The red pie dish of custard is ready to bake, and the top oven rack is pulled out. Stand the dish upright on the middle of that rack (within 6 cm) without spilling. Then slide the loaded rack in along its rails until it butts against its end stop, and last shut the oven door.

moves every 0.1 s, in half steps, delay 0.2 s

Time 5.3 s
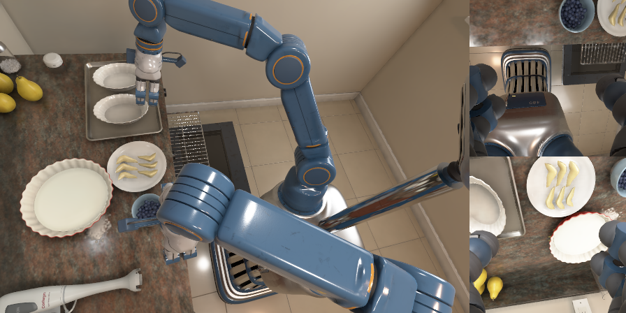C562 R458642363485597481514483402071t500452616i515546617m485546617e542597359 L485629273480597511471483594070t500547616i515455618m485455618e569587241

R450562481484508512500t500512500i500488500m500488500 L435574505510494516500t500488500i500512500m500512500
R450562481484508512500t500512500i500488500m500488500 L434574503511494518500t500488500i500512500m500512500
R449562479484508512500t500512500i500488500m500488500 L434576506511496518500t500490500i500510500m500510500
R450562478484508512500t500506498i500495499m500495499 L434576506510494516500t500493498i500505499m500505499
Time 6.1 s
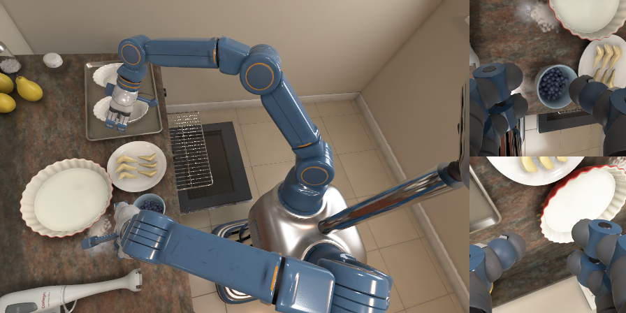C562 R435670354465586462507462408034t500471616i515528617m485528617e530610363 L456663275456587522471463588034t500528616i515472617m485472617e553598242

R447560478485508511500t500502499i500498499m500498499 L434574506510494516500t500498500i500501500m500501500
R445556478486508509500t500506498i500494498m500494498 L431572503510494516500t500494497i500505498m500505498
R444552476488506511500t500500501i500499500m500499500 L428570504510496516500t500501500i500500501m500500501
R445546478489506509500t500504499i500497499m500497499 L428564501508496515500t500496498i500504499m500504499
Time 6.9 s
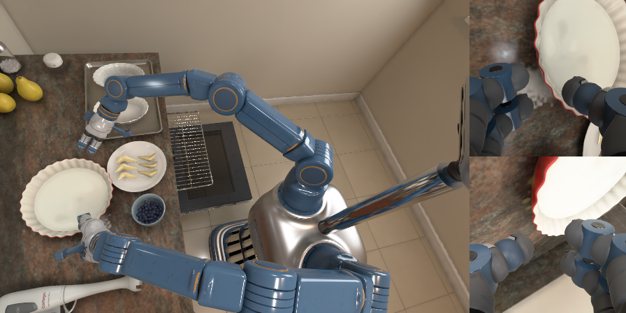C562 R412693345450572452504447416025t500476615i515523617m485523617e514636361 L426693275437573528474447581025t500524615i515476616m485476616e531627243

R477514490 L469518497503498505500
R488506495499502502500 L484508500
L496502499
hold
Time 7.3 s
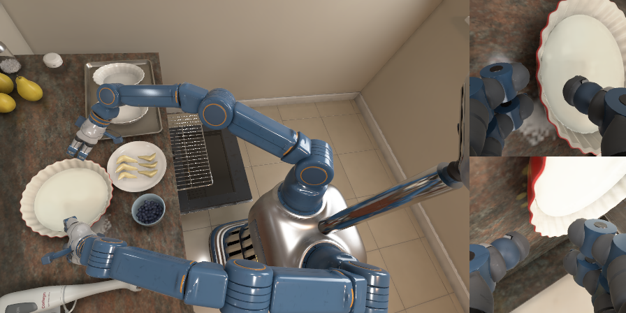C562 R406697343448570451504445417028t500474616i515525618m485525618e510645358 L418697275435570529475445580026t500525615i515476617m485476617e527638245

R502498501
hold
hold
R498514496 L498512506
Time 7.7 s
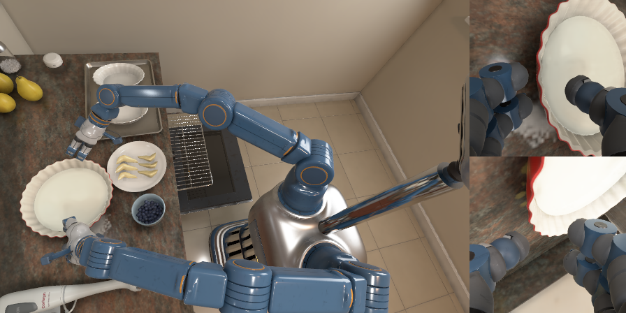C562 R406697343448570451504445417028t500474616i515525618m485525618e510645358 L418697275435570528476445580027t500525615i515476617m485476617e527638245

R497528492 L494526510
R495534490 L492532512
R495534490 L492530512
R499532489 L495528512
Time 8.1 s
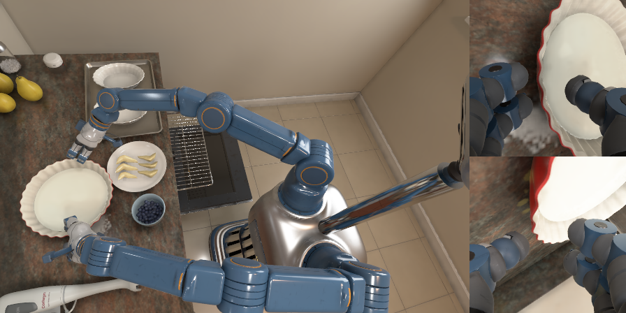C562 R405702341448570451504445417028t500474616i515525618m485525618e509649357 L417702276435570528475445580027t500525615i515476617m485476617e526643246

R501532487 L496528510
R501528487 L496526510
R501522490 L498524509
R502512494 L499514504
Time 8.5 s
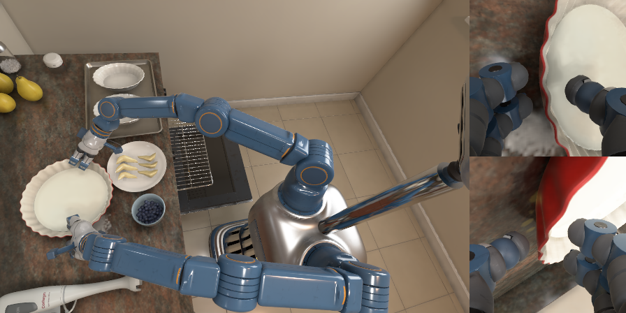C562 R405709339448570451504445417028t500474616i515525618m485525618e508653356 L416708279435570528476445580027t500525615i515476617m485476617e524649249

hold
L502498501
hold
hold
hold
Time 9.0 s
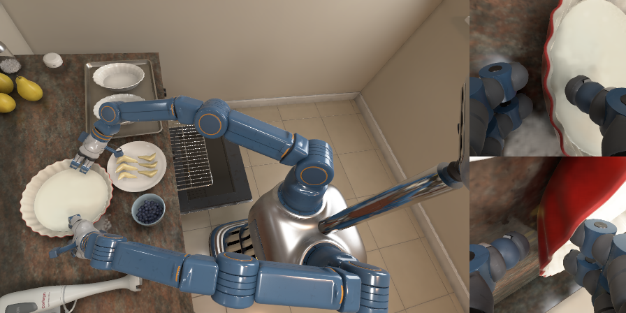C562 R405711338448570451504445417028t500474616i515525618m485525618e508653355 L415710279435570528476445580027t500525615i515476617m485476617e524651250

hold
L500496500
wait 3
Rt500505500i500495500m500495500 Lt500496500i500505500m500505500
hold
Rt500505500i500494500m500494500 Lt500496500i500505500m500505500
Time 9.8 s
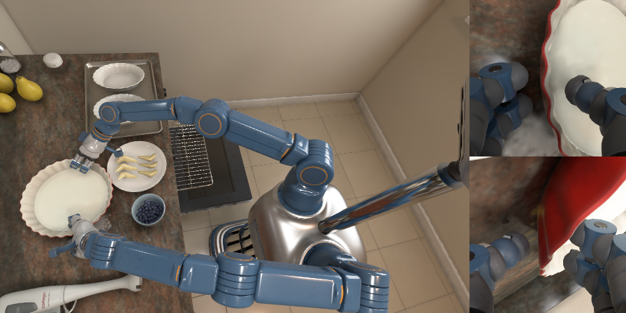C562 R405711338448570451504445417026t500475616i515523618m485523618e508653355 L415710279435570528476445580025t500524616i515477617m485477618e524651250

Rt500505500i500494500m500494500 Lt500496500i500505500m500505500
Rt500505500i500494500m500494500 Lt500496500i500505500m500505500
Rt500505500i500494500m500494500 Lt500496500i500505500m500505500
Rt500506500i500493501m500493501 Lt500496501i500506500m500506500
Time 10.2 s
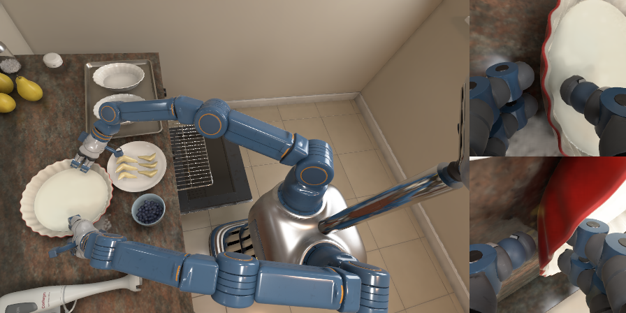C562 R405711338448570451504445417016t500480616i515518618m485518618e508653355 L415710279435570528476445580016t500520616i515481618m485481618e524651250

Rt500506500i500492502m500492502 Lt500496500i500507502m500507502
Rt500504500i500492501m500492501 Lt500495500i500507502m500507502
Rt500500499i500492499m500492499 Lt500494500i500508501m500508501
R501496498t500503498i500495498m500495498 Lt500495500i500507499m500507499
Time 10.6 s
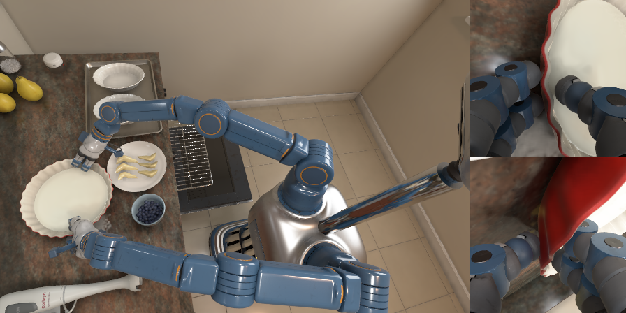C562 R405711338448570451504445417005t500485617i515513621m485513621e508653356 L415710279435570528476445580007t500516616i515486620m485486620e524651250

Rt500510494i500492495m500492495 Lt500495500i500506498m500502499
R500498500t500518488i500487491m500487491 Lt500496497m500506497
Rt500522483i500484488m500484488 L502500501t500488491i500511494m500512493
Ri500485489 Lt500482484i500517489m500519488
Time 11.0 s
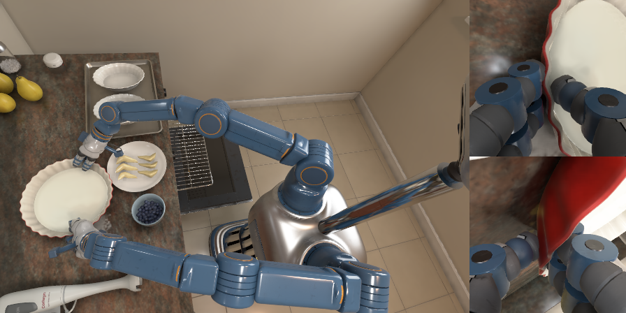C562 R405711338448570451504445417000t500485616i515507619m485508620e508653355 L415710279435570528476445580001t500513617i515490620m485489621e524651250

Rt500520485 Lt500480484i500518488m500519488
Rt500519486 L502498501t500480484i500517489
L502498501
L502500501i500516490
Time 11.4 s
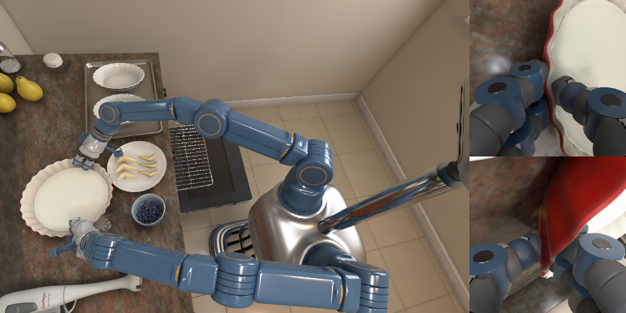C562 R405711338448570451504445417000t500487615i515508619m485509619e508654355 L415710279435570528475445580000t500513616i515492619m485492620e524651250

L500502503
R503496497 L500504503
hold
L500506503
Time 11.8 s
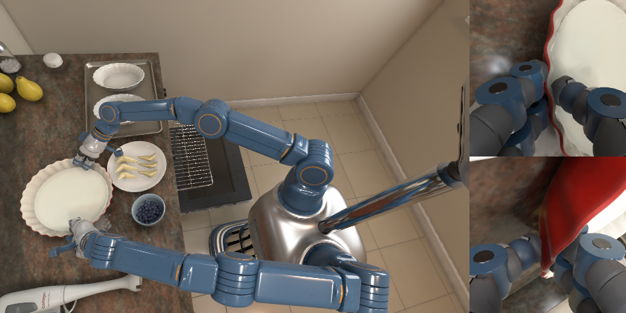C562 R405711338448570451504445417000t500487615i515508619m485509619e508654356 L415710279435570528476445580000t500513616i515493619m485492620e524652250

hold
hold
hold
R500494494499498504500 L502502501502500504500
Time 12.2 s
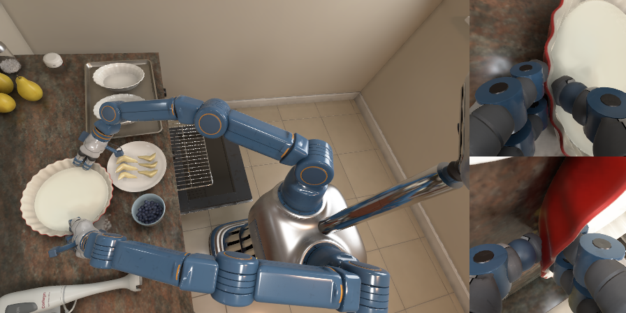C562 R405711338448570451504445417000t500487615i515508619m485509619e508653356 L415710280435570528476445580000t500513616i515493619m485492620e524652250

R501490496498498509500 L503500503501500508500
R502484494498500509500 L502494501499500510500
R502480494498500511500 L503486503499500510500
R504474495498500511500 L503476503501500511500
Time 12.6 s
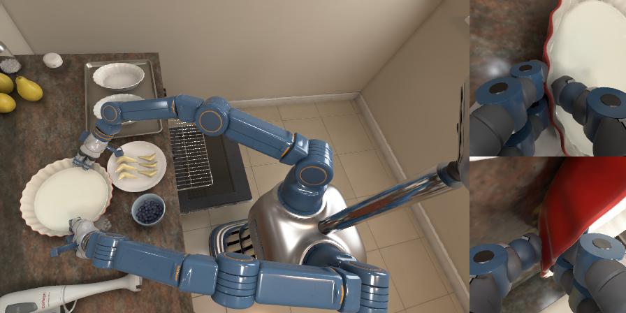C562 R405710338445568451506445417000t500487615i515508619m485509619e509651358 L415710279432568528478445581000t500513616i515492620m484492619e524649249

R504470495498500509500 L503466503499500513500t500479484m501516490
R504468495499500507500 L502464504
R504470495 L500466503
R503478497 L500474503
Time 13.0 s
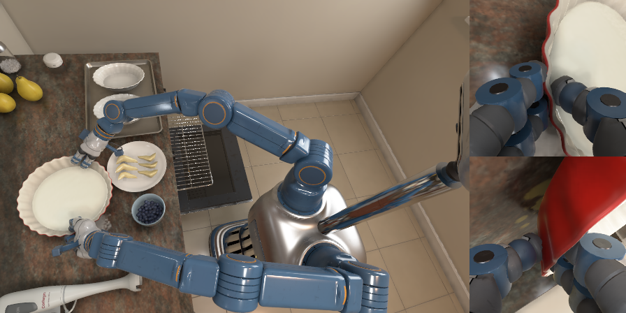C562 R405705338441564450510445417000t500487615i515508619m485510619e511647361 L415707279429565527481445581000t500513616i515492620m484492619e525644248

hold
hold
L500486503
Rt500518487m499482488
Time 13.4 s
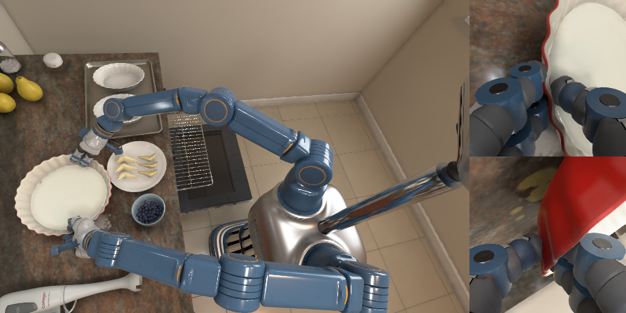C562 R405704338441564450510445417000t500487615i515508619m485510619e511646361 L415705279429565527481445581000t500513616i515492620m484492619e526643248

hold
hold
hold
hold
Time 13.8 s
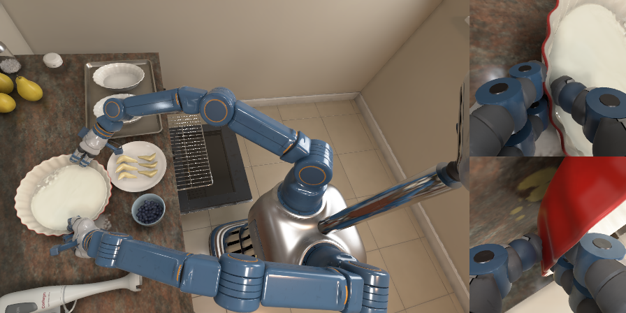C562 R405704338441564450510445417000t500487615i515508619m485510620e511646361 L415705279429565527481445581000t500513616i515491620m484492619e525643248

hold
hold
hold
hold
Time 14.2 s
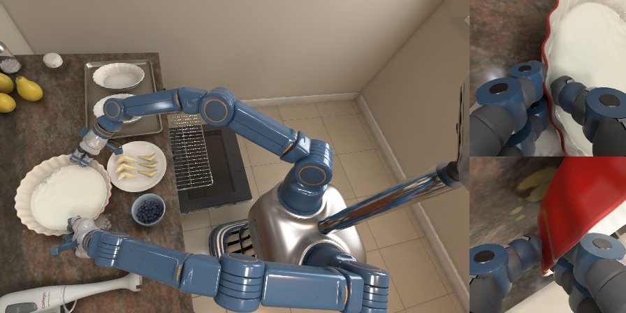C562 R405704338441564450510445417000t500487615i515508619m485510620e511646361 L415705279429565527481445581000t500513616i515491620m484492619e525643248

hold
hold
hold
hold
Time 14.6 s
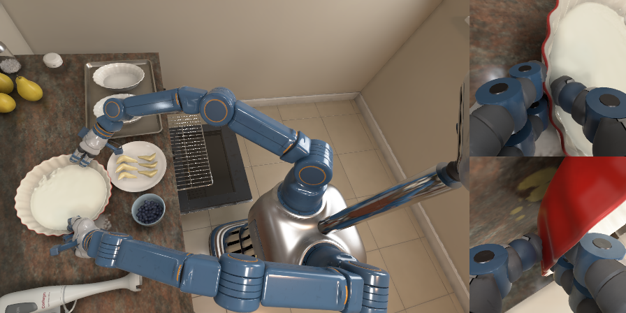C562 R405704338441564450510445417000t500487615i515508619m485510620e511646361 L415705279429565527481445581000t500513616i515491620m484492619e525643248

Lt500479483i501518489m502515491
hold
hold
R505482497 L505476504
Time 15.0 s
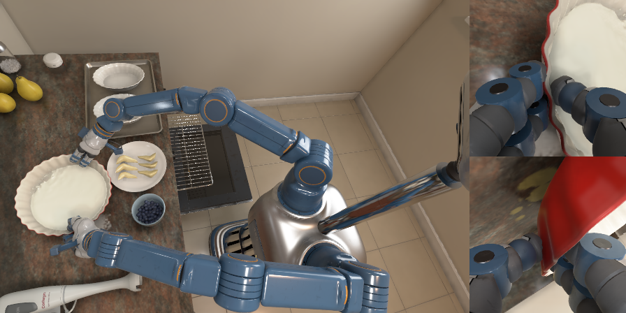C562 R405704338441564450510445417000t500487615i515508619m485510620e511646361 L415705279429565527481445581000t500513616i515492620m484492619e525643248

R511468502 L509462508
R520452507499500502500i501484489m498482488 L517446514
R528442514 L524436521
R536438526499502502500 L531432532503502503500
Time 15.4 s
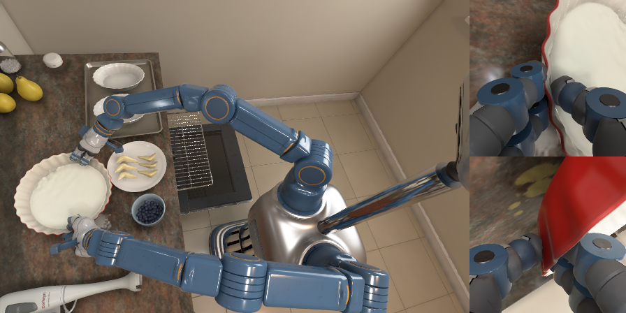C562 R407700339441564450509444417000t500487615i515508619m485510620e513641363 L417701280429565527481445581000t500513616i515492620m484492619e527638249

R545440539499504502500 L536434544503504503500
R556448554499506502500 L542442558502506504500
R564460566499506502500 L549452572502508504500
R568474575500508503500e558450543 L550466580502508504500
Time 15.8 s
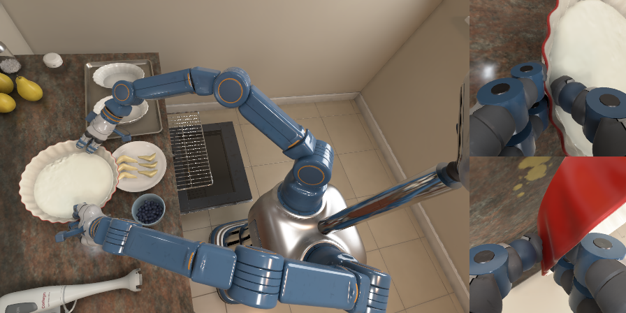C562 R416689348440564452507444417000t500487615i515508619m485510620e522628370 L424690289429565529483445582000t500513616i515492620m484492619e532626252

R566484579500508503500 L548478585502508504500
R566490579500508500500 L548484585503508503500
R568492580500508500500 L547484586503510503500
R569492579499508502500 L548484585502510504500
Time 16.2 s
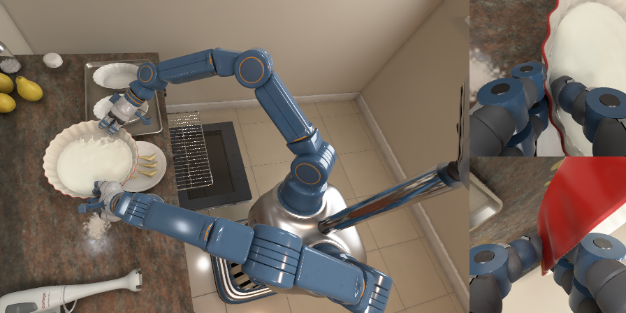C562 R430686366437564456502444417000t500487615i515508619m485510620e534619379 L435687306431565533488445582000t500513616i515492620m484492619e537619261

R569492576499508502500 L551484584502510504500
R573492574499508502500 L555486580503508503500t499479482
R576494571500508503500 L558488577503508503500
R580496567502508501500m498481487 L563490574503508503500
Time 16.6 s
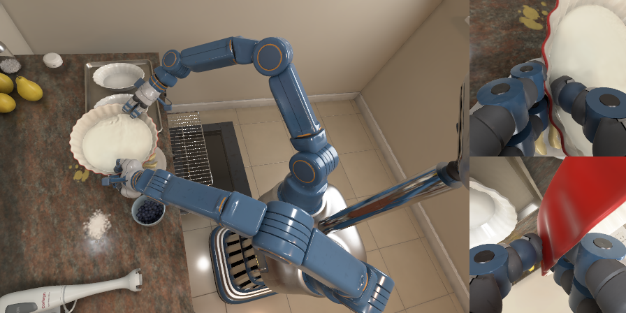C562 R445685383434564460496444417000t500487615i515508619m485510620e547614386 L445687323434564538494445583000t500513616i515492620m484492619e542615270

R582496564500508500500 L567490569503508503500
R585496558499508502500 L570490566503508503500
R587498555499506502500 L572492563503508503500
R592500553499506502500 L578490560502508504500
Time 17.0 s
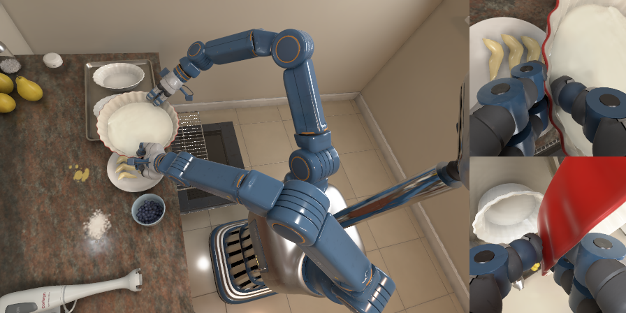C562 R462686398432564464491444418000t500487615i515508619m485510620e559610389 L459687338436564542499445583000t500513616i515492620m484492620e550611279

R590500552500506503500 L578490560502508504500
R590500552502508501500 L578492560503508503500t499479482m503514492
R590502552500508500500 L578494560503508503500
R590500552499506502500 L575494560503508503500e553492543
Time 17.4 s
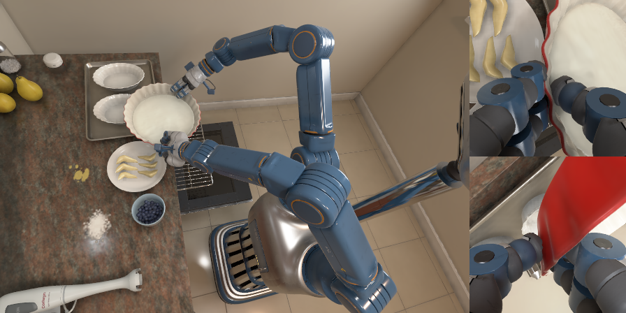C562 R484687411430564469486444418000t500487615i515508619m485510620e570606390 L478688352439564546505445583000t500513616i515492620m484492620e559607287

R590500552499506502500 L575494560503508503500e553496543
R584502549500506500500 L572496557502506501500e549498538
R575500542502506501500 L564494551503506503500e545498531
R565498535500504503500 L555494543503506503500
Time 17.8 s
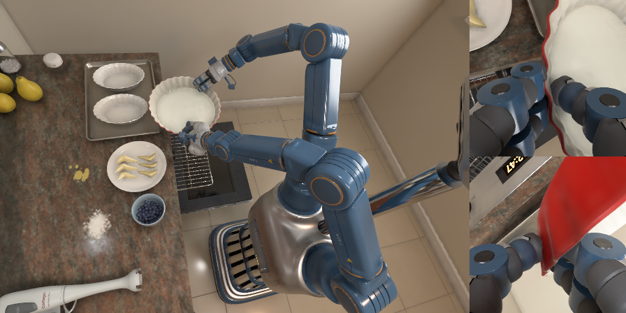C562 R501688422428564472482444419000t500487615i515508619m485510620e577604390 L491689362441565548508445583000t500513616i515492620m484492620e570606296

R554498529499504502500 L548492536503506503500
R543500524500504500500 L539492531
R532498518 L529492525
R521498510 L520492517503502503500
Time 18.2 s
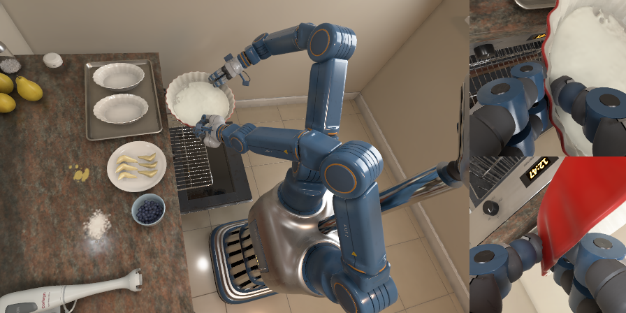C562 R513688429427564474479444420000t500487615i515508619m485510620e581604390 L502689370442564551511445583000t500513616i515492620m484492620e578607300

R509496502
R503496497 Lt499479482
Lt499478482
Lt499478481
